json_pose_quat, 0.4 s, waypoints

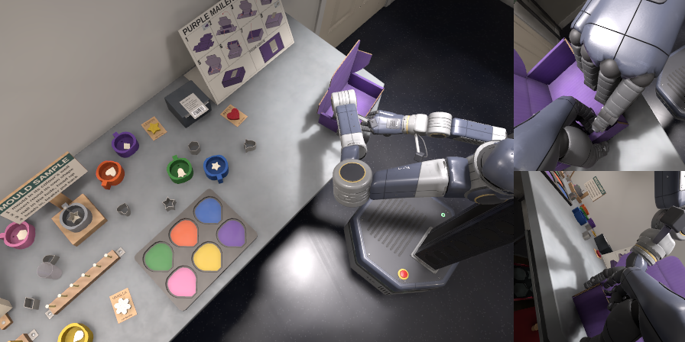R 400 64 50, 53 -5 -85, 68 63 38, 56, tips 15 2 124, 11 103 123, 6 43 74, -10 40 66, -21 39 60. L 468 104 22, -2 27 -96, -8 96 28, 9, tips 14 -38 124, 21 -61 125, 4 -63 125, -13 -62 121, -27 -60 109. Base. Camera 270 804 1183, 26 -31 -92, -76 -65 1
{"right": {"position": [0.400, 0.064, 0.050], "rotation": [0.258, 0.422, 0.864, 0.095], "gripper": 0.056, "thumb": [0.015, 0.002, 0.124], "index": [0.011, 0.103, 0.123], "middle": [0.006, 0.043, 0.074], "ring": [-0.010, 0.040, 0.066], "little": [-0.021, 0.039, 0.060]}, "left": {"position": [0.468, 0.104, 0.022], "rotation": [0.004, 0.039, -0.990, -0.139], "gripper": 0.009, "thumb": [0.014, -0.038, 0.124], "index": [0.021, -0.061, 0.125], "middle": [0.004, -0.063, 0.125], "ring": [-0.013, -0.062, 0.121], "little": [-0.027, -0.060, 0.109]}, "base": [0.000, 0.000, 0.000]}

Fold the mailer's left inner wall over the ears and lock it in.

{"right": {"position": [0.399, 0.061, 0.032], "rotation": [0.239, 0.421, 0.872, 0.062], "gripper": 0.040, "index": [0.021, 0.064, 0.125], "little": [-0.021, 0.039, 0.059]}, "left": {"position": [0.469, 0.104, 0.022], "rotation": [0.005, 0.039, -0.990, -0.139], "gripper": 0.000, "thumb": [0.016, -0.042, 0.123], "index": [0.021, -0.059, 0.125], "middle": [0.004, -0.062, 0.125], "little": [-0.027, -0.060, 0.110]}}
